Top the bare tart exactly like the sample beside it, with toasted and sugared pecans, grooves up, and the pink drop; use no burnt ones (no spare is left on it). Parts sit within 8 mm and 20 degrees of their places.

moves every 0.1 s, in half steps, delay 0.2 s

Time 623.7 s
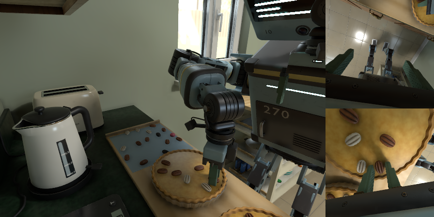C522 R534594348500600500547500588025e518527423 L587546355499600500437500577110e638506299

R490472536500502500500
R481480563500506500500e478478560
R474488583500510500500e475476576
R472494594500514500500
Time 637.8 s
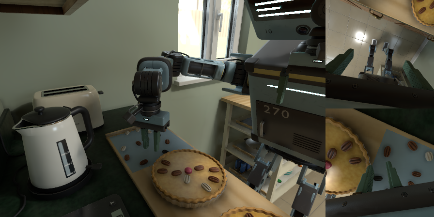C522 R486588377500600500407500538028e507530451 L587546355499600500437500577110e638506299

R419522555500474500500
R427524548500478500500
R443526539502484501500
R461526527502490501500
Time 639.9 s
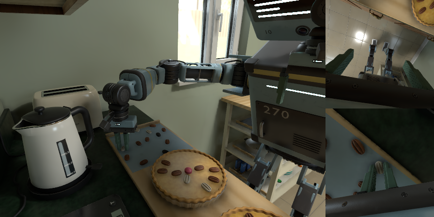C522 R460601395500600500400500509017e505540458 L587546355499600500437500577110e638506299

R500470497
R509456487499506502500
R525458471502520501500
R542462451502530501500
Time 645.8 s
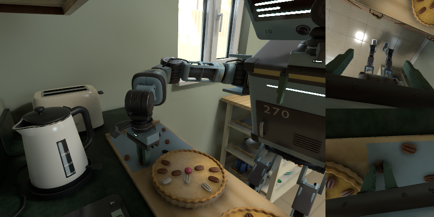C522 R482601375500600500432500573017e507537448 L587546355499600500437500577110e638506299

R522450468500494500500e509470471
R540456447502490501500
R553468429502484501500
R560480417500478500500
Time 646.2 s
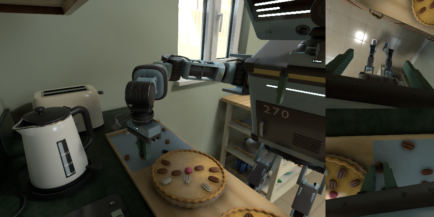C522 R484592372500600500430500572017e508532445 L587546355500600500437500577110e638506299

R563492414498474499500e528500424
R562502419500474500500e534498426
R555508426500476500500
R543512440500480500500
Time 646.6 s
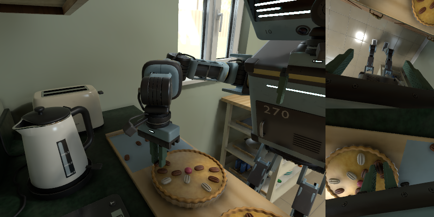C522 R497587355500600500420500560017e513531430 L587546355499600500437500577110e638506299

R531518458500486500500
R518514476
R506506490497498500500
hold
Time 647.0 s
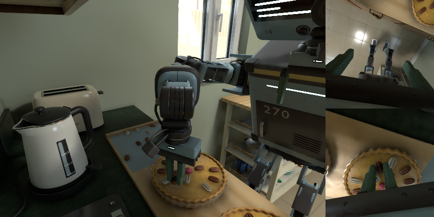C522 R507590341500600501412500547017e520533417 L587546355499600500437500577110e638506299

hold
hold
R500512500
R502524501
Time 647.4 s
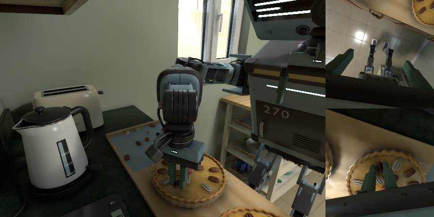C522 R508591340500600500411500547017e520533417 L587546355499600500437500577110e638506299

R502520501
hold
hold
R500500500500502500510
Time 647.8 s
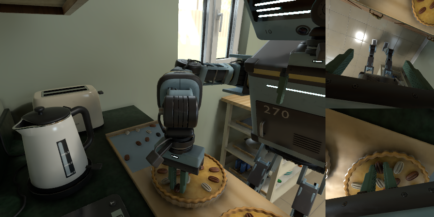C522 R508594340500600500411500547017e520535417 L587546355499600500437500577110e638506299

R500500500500502500508
hold
hold
R499496502
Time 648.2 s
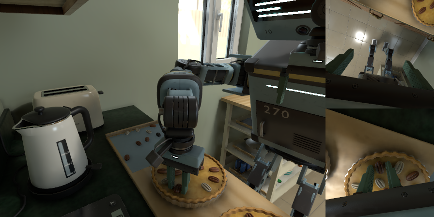C522 R508594340500600500412500547027e520535417 L587546355499600500437500577110e638506299

R495482503
R489470509500498500500
R470472529501490498500
R452482551501482498500e476486543
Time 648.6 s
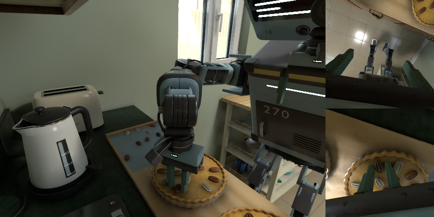C522 R508593341500600500412500547025e520535417 L587546355499600500437500577110e638506299

R436490566500474500500e469490558
R426496574500468500500e470494563
R424502577501466498500
R425506575501464498500
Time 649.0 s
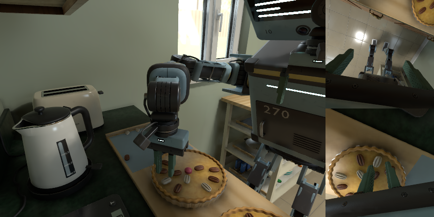C522 R498588350500600500407500536025e515532426 L587546355499600500437500577110e638506299

R425512575500462500500
R426516574500462500500
R433522566500464500500e488512542
R444526557500468500500e491508532
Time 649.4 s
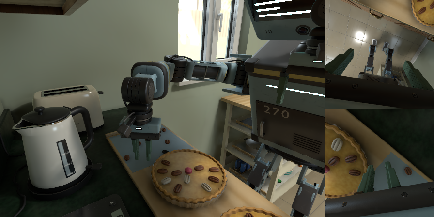C522 R481589367500600500400500508025e509534439 L587546355499600500437500577110e638506299

R459524542500472500500e493510520
R471522528500478500500e495514512
R485514514502488501500
hold
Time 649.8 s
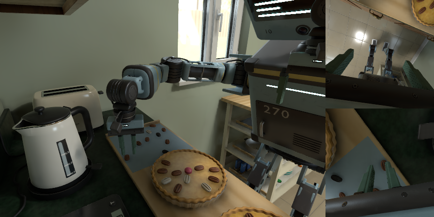C522 R468595380500600500401500484025e507536447 L587546355499600500437500577110e638506299

hold
R501500498500500500500
R500504500
R500518500500498500500
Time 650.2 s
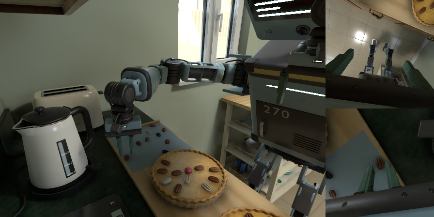C522 R466596382500600500402500478025e507537447 L587546355499600500437500577110e638506299

R500530500
R500522500
hold
hold
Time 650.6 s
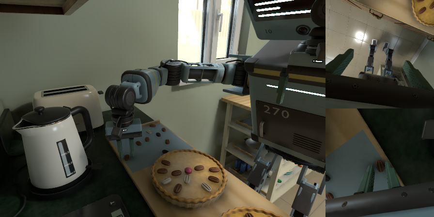C522 R466600382500600500403500477025e507539447 L587546355499600500437500577110e638506299

R500500500500500500475
hold
hold
hold
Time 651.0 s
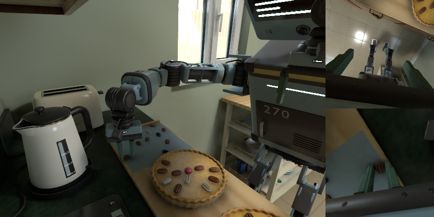C522 R466601382500600500403500477023e507540447 L587546355499600500437500577110e638506299

R500498500
R500482500
R504462495
R521454481
R542458463500502500500
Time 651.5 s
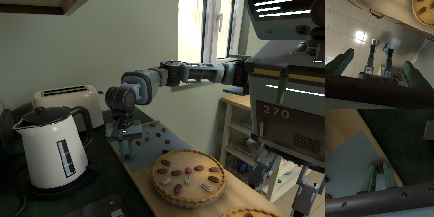C522 R466599382500600500403500477017e507539447 L587546355499600500437500577110e638506299

R562468445500504500500e509476477
R573476436500506500500
R578484433500508500500
R580490431500510500500
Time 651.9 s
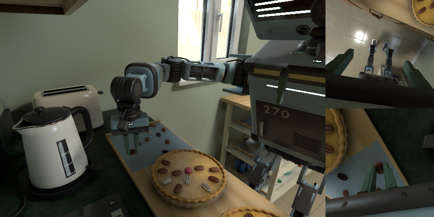C522 R475590374500600500402500479017e508534444 L587546355499600500437500577110e638506299

R580494431500512500500e519492450
R580498431498512499500e521492447
R580500431498512499500e525492445
R578504433500510500500
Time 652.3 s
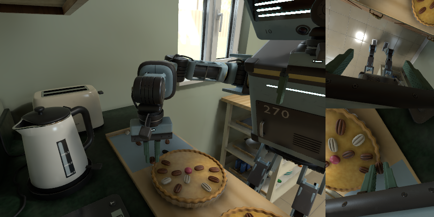C522 R492588359500600500401500486017e511532434 L587546355500600500437500577110e638506299

R570510439500508500500
R561512447500508500500
R548512459500506500500
R535510472
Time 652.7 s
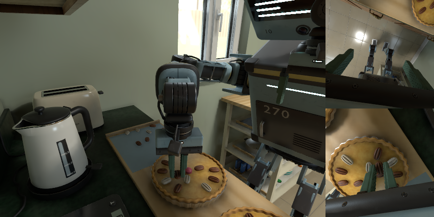C522 R510589344500600500400500494017e517532421 L587546355499600500437500577110e638506299

R517506486
R504502495
hold
hold
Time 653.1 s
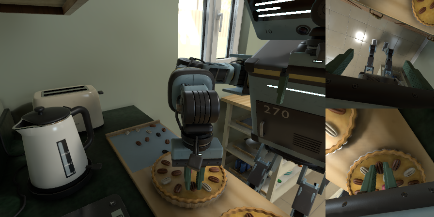C522 R518591338500600500400500497017e521534415 L587546355499600500437500577110e638506299

R500514500
R500526500e499506504
R500520500
hold
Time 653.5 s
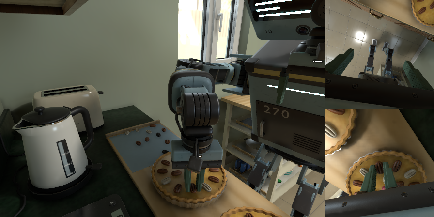C522 R518593338500600500400500497017e521534415 L587546355499600500437500577110e638506299

hold
R500500500500500500510
R500500500500500500508
hold
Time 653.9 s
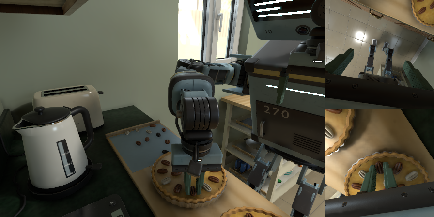C522 R518594338500600500400500497017e521535415 L587546355499600500437500577110e638506299

hold
R499498502
R496484505
R491472513
R477474536
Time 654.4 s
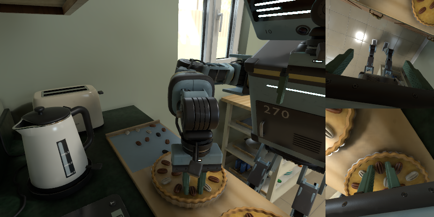C522 R518594338500600500400500497025e521535415 L587546355499600500437500577110e638506299

R462484557500498500500
R449490575e462488573
R444492584500496500500e462490581
R442496587e466498586
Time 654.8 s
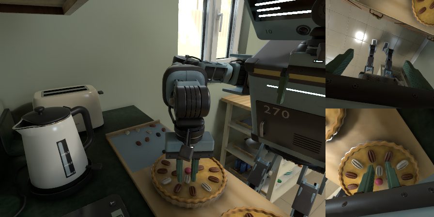C522 R513589345500600500400500496025e517532422 L587546355499600500437500577110e638506299

R442500587501494498500e472500582
R440500588501494498500e478500578
R442498587500494500500e482502582
R443504588500492500500e487506581
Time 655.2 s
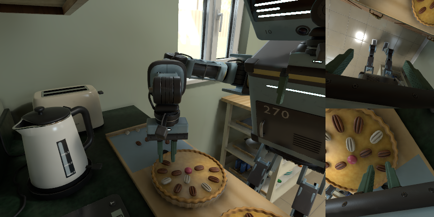C522 R500588364500600500400500493025e509531441 L587546355499600500437500577110e638506299

R443504588501492498500e492504574
R442504587501492498500
R442508587500492500500
R442508587500494500500
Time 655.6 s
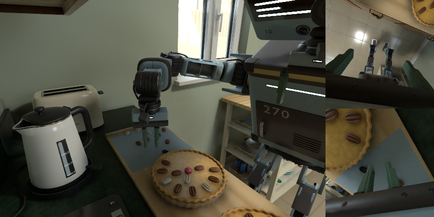C522 R486588384500600500401500487025e506531459 L587546355499600500437500577110e638506299

R442510587500494500500
R442512587500494500500e504506551
R443514585502494501500
R448518576502496501500
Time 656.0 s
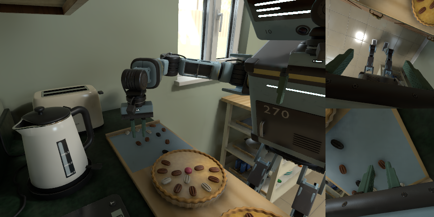C522 R473590403500600499402500482025e506535473 L587546355499600500437500577110e638506299

R456522567501496498500
R466518550
R476516535
R489508517
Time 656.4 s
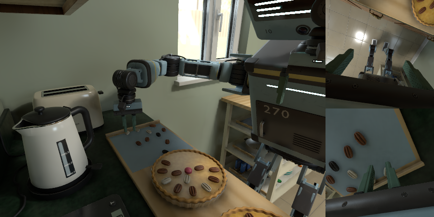C522 R461594420500600500402500478025e507537482 L587546355499600500437500577110e638506299

R496502505
hold
hold
R500508503500496500500
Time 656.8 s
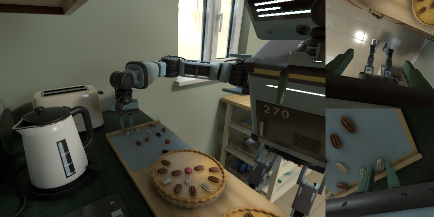C522 R458596425500600500402500478025e508538484 L587546355499600500437500577110e638506299

R498516506
R499520504500498500500
R499520502
R500512500
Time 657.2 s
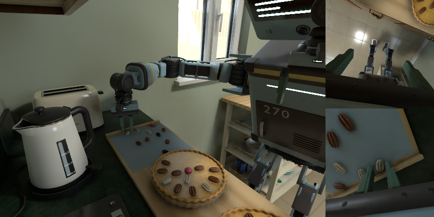C522 R458599426500600500403500476025e508539484 L587546355499600500437500577110e638506299

hold
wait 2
R500502500500500500475
hold
R500500500
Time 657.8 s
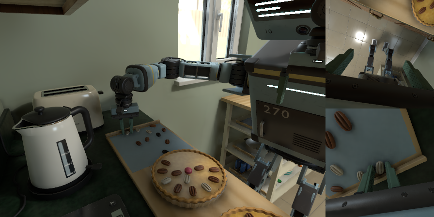C522 R458601426500600500403500476025e508540485 L587546355499600500437500577110e638506299

hold
R500490500
R501472498e503482503
R512460489
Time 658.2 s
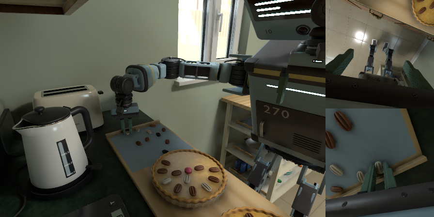C522 R458601426500600500403500476017e508540485 L587546355499600500437500577110e638506299

R529458469
R546466452500502500500
R559474440500506500500
R567480434500508500500
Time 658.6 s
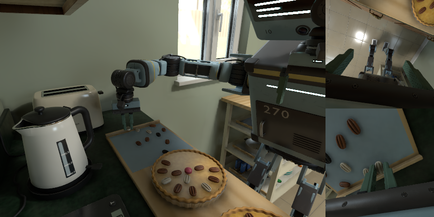C522 R461594423500600500403500476017e508537484 L587546355499600500437500577110e638506299

R570486431500508500500e496482471
R570492431500510500500
R570494431500512500500
R570496431500512500500
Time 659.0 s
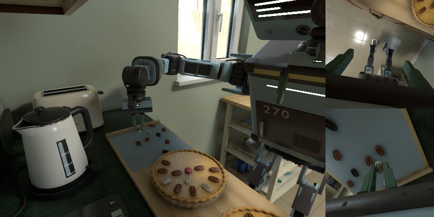C522 R475589409500600500402500481017e507534479 L587546355499600500437500577110e638506299

R570496431498512499500e496490449
R570498431498512499500e499486446
R570500431500512500500e501486440
R568502432500512500500
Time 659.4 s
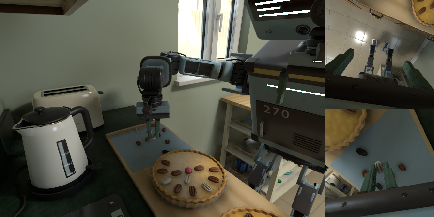C522 R491588393500600500400500490017e506532469 L587546355499600500437500577110e638506299

R568508432500510500500
R567508434498508499500
R559508440498508499500
R549510452e510494451
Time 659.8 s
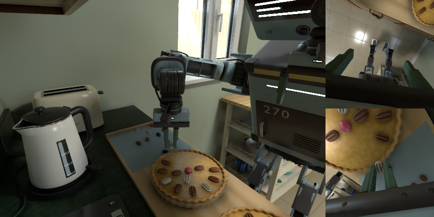C522 R507588378500600501400500499017e507530455 L587546355499600500437500577110e638506299

R536512465500504500500
R521506478
R508502491
hold
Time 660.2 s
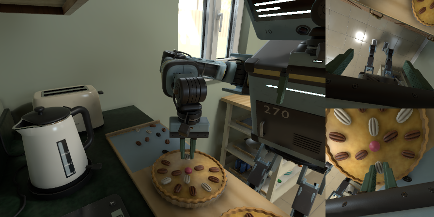C522 R518591367500600500400500504017e509529443 L587546355499600500437500577110e638506299

hold
hold
R500502500499510502500
R500504500499520502500
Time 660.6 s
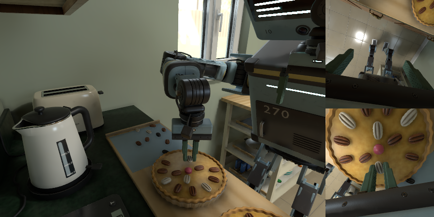C522 R519591366500600500400500504017e509530442 L587546355499600500437500577110e638506299

R500504500500524500500
R500506500500524500500
R501512498500514500500
R500518500
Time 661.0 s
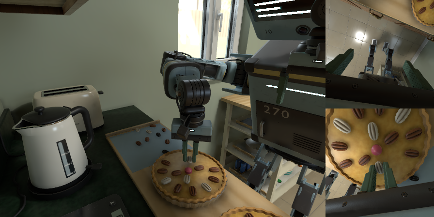C522 R519592366500600500402500519017e509530442 L587546355499600500437500577110e638506299

R500514500
hold
hold
R500500500500500500510
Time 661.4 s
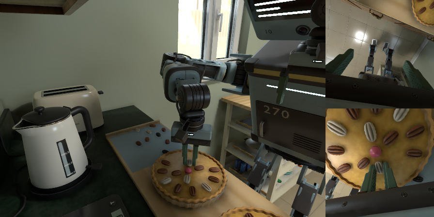C522 R519595366500600500403500522017e509531442 L587546355499600500437500577110e638506299

R500500500500500500508
hold
hold
R499496502
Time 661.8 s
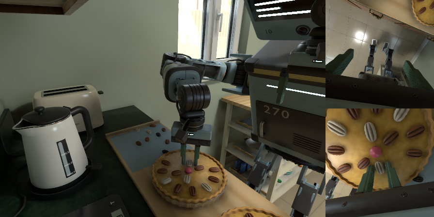C522 R519595366500600500403500522025e509531442 L587546355499600500437500577110e638506299

R496482505
R491470511
R476472532500498500500
R456482555500494500500e490490558
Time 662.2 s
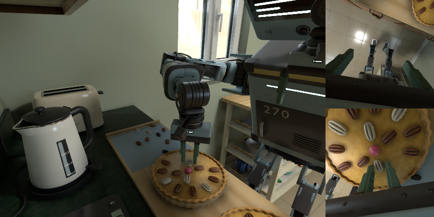C522 R518592366500600500403500522025e509531443 L587546355499600500437500577110e638506299

R442490571500490500500e490494570
R436496582501486498500e491504582
R432502586501482498500e494512584
R430506585500480500500e498516580
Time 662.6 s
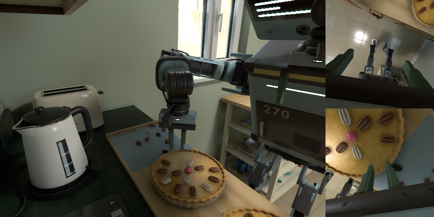C522 R508588379500600500401500517025e507529454 L587546355499600500437500577110e638506299

R431512583500478500500e502518575
R434516583500478500500e506516570
R442520574500480500500e508512559
R450526562502484501500
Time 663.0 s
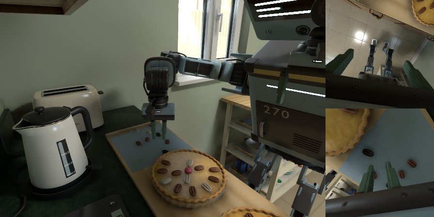C522 R492590398500600499400500501025e506532472 L587546355499600500437500577110e638506299

R461528546503490500500
R474524530501494498500
R487512515500496500500
R498504506
